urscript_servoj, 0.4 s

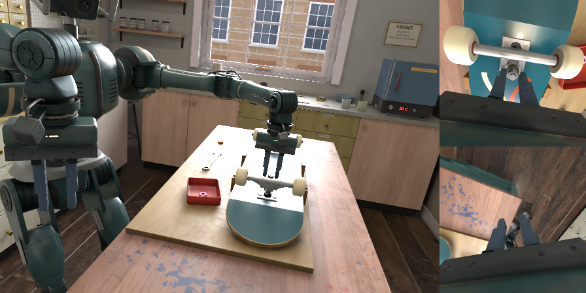R joints 125 46 -125 80 -65 87 -122, 519 -326 238, 0 0 -100, -53 -85 0, 26. L joints 88 36 -85 64 -93 93 139, 584 268 126, -1 0 -100, -94 -34 1, 23. Torso joints 418. Base. Camera 946 -551 492, -53 78 -32, 81 58 10
servoj([2.1848, 0.8026, -2.1818, 1.3949, -1.1386, 1.5177, -2.1306]) # right
rq_move(196) # right
servoj([1.5305, 0.6221, -1.4918, 1.1241, -1.6209, 1.6179, 2.4192]) # left
rq_move(202) # left
set_torso([0.418])
set_base([0.000, 0.000, 0.0000])

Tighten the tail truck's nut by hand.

servoj([1.5281, 0.6197, -1.4861, 1.1204, -1.6228, 1.6197, 2.6097]) # left
set_base([0.000, 0.000, 0.0001])
